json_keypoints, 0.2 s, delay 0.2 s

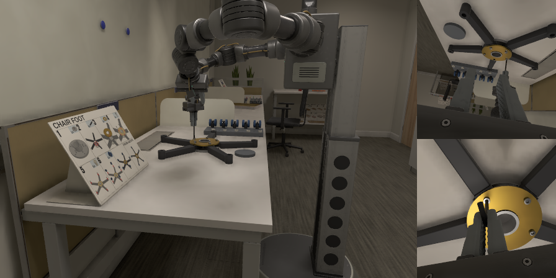R 593 -156 130, 0 0 -100, -60 -80 0, 5. L 450 267 306, 0 -71 -71, 100 0 0, 30. Base. Camera 142 1365 429, 23 -94 -24, -97 -24 0
{"right": {"points": [592.7, -155.9, 250.2, 600.3, -146.2, 130.1, 585.1, -166.4, 130.2]}, "left": {"points": [449.8, 352.3, 390.6, 474.4, 267.3, 305.8, 424.7, 267.3, 305.9]}, "base": [0.0, 0.0, 0.000]}

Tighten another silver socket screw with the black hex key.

{"right": {"points": [590.5, -157.7, 248.9, 599.9, -159.1, 128.9, 580.0, -157.6, 129.0]}, "left": {"points": [450.0, 351.7, 390.5, 474.6, 266.8, 305.7, 424.9, 266.8, 305.8]}}
